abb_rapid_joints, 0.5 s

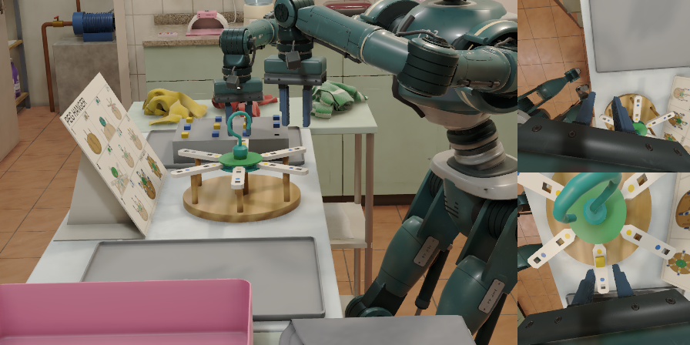R joints 88 55 -85 109 -90 93 155, 439 -242 143, 0 1 -100, 98 -21 0, 32. L joints 102 34 -82 99 -77 103 -60, 441 123 259, 0 0 -100, 80 -60 0, 30. Torso joints 384. Base. Camera 1038 1613 697, -31 -89 -32, -94 34 -3
T_ROB_R: MoveAbsJ [87.5,55.2,-84.7,108.6,-90.1,93.0,155.3], vmax, fine, tool0;
T_ROB_R: g_MoveTo 31.7;
T_ROB_L: MoveAbsJ [102.0,33.9,-82.1,99.5,-77.5,102.6,-59.5], vmax, fine, tool0;
T_ROB_L: g_MoveTo 30.2;
Set_torso [383.5];
Set_base [0.0,0.0,0.0];

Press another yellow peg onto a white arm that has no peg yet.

T_ROB_R: MoveAbsJ [85.9,61.6,-83.7,101.2,-91.6,93.1,90.3], vmax, fine, tool0;
Set_base [0.0,0.1,0.0];
